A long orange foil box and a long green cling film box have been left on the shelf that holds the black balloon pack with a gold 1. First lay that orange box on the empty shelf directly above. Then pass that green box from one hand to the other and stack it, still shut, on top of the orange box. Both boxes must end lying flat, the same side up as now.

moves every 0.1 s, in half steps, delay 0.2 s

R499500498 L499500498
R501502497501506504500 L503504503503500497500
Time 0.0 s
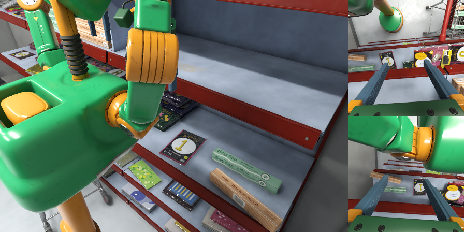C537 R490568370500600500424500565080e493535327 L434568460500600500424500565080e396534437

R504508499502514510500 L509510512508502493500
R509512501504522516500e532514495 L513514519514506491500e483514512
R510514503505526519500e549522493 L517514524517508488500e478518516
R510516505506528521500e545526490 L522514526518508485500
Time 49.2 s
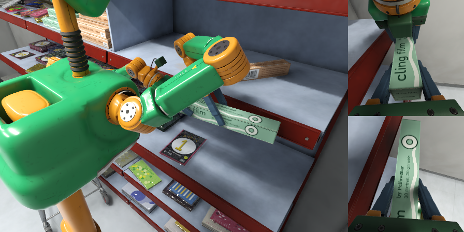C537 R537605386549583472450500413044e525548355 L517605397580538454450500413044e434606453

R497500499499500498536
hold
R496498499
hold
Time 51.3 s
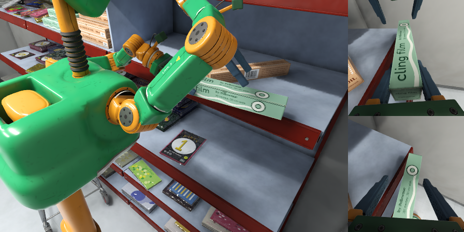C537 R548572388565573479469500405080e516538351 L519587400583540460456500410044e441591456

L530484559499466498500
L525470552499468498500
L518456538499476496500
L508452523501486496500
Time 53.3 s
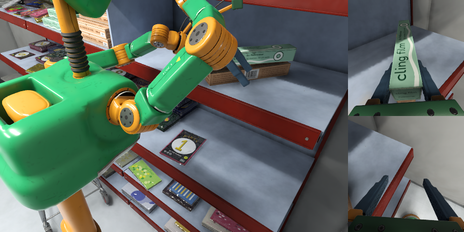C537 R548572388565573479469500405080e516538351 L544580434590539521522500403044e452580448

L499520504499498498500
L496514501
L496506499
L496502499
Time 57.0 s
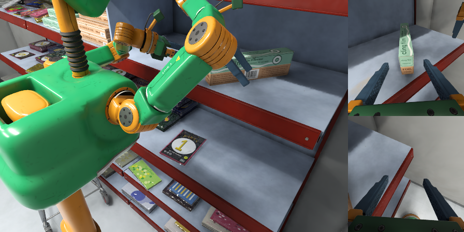C537 R548572388565573479469500405080e516538351 L517574429590537525526500404080e446578454

hold
hold
L496500499
hold
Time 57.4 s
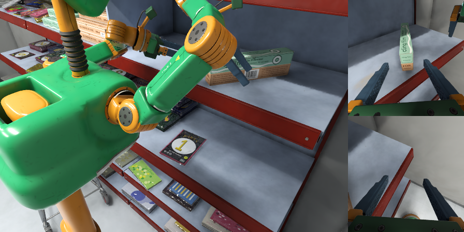C537 R548572388565573479469500405080e516538351 L513573428589538525527500404080e445575455

hold
hold
hold
hold
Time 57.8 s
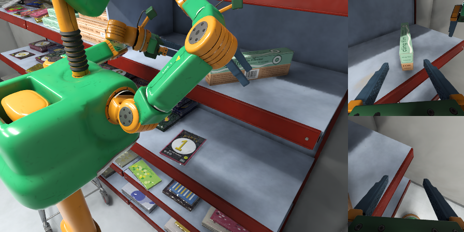C537 R548572388565573479469500405080e516538351 L513573428589538525527500404080e445575455

hold
hold
hold
hold
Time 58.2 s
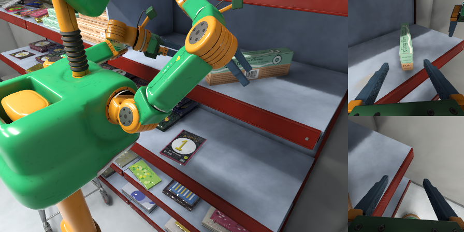C537 R548572388565573479469500405080e516538351 L513573428589538525527500404080e445575455

hold
hold
hold
hold
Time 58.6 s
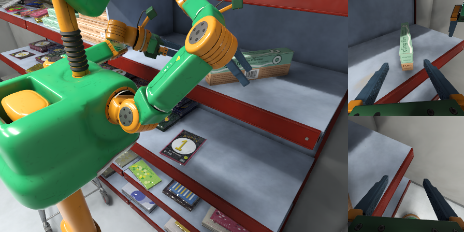C537 R548572388565573479469500405080e516538351 L513573428589538525527500404080e445575455

done
